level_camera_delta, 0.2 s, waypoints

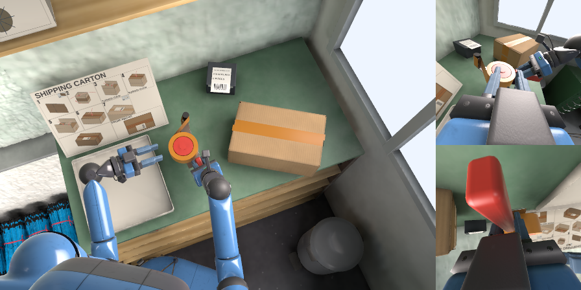R -70 1330 458, -32 70 64, -89 0 -45, 26. L -210 1224 457, 90 18 40, 41 0 -91, 34. Base. Camera 1416, 0 93 37, 100 0 0

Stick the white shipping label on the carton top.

R499512501497500500474 L500500500
